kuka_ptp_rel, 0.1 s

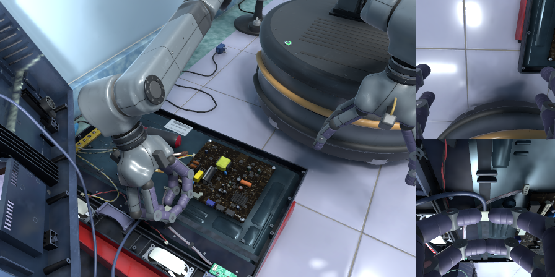R joints 26 21 -24 70 55 -82 -170, 663 -199 83, -1 45 -89, -100 -2 0, 7, tips 23 -14 156, 22 13 157, -22 7 156, -22 -7 156. L joints -10 2 -30 123 -3 -113 118, 421 96 203, 0 0 -100, 0 -100 0, 151, tips 22 88 176, 22 -88 176, -22 -88 176, -22 88 176. Torso joints 74. Camera 975 55 666, -63 -36 -69, -51 86 2

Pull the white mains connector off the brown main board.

R: PTP_REL {A1 0.04, A2 -0.04, A3 -0.02, A4 -0.13, A5 -0.01, A6 0.06, A7 -0.05}
R: GRIP(0.0)
R: SET_thumb({thumb_x 0.0, thumb_y -3.5, thumb_z 1.5})
R: SET_index({index_x 0.0, index_y 5.5, index_z 3.0})
R: SET_middle({middle_x 0.0, middle_y 4.5, middle_z 2.0})
R: SET_ring({ring_x 0.0, ring_y -4.5, ring_z 2.0})
